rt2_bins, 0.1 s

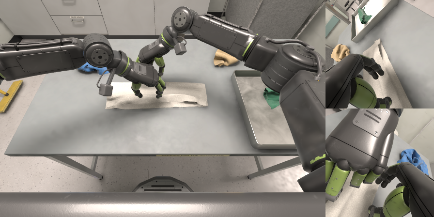R 514 47 884, -9 4 -100, -1 100 4, 47, tips 15 16 124, 23 78 125, 6 78 125, -10 40 66, -21 39 60. L 429 49 881, 10 -3 -99, -7 100 -4, 46, tips 15 -16 125, 24 -77 125, 6 -78 125, -10 -41 66, -21 -39 60. Base. Head 0 58. Camera 93 1 1327, 53 0 -85, 0 -100 0

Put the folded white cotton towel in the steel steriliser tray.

0 128 112 127 128 129 128 131 128 128 128 128 128 128 128 128 128 128 128 128 128 128 128 129 113 127 128 128 128 131 128 128 128 128 128 128 128 128 128 128 128 128 128 128 128 128 128 128 128 128
